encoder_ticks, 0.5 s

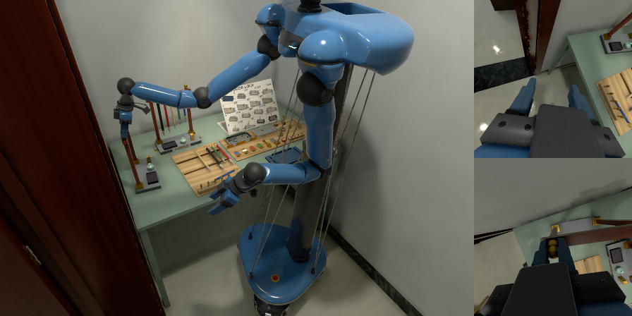R joints 0 50 62 2 -96 -8, 747 -210 1158, 27 3 -96, 13 -99 0, 20. L joints 16 -21 135 24 -79 -24, 416 223 1065, 63 -23 -74, -23 -97 11, 62. Torso joints 823. Base. Camera 490 962 1851, -17 -77 -61, -97 23 -1
2052,2622,2748,2072,952,1962,20,2231,1808,3584,2318,1146,1776,62,823,0,0,2048

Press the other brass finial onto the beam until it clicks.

2052,2628,2724,2073,959,1962,0,2226,1814,3582,2315,1142,1781,61,822,0,0,2048
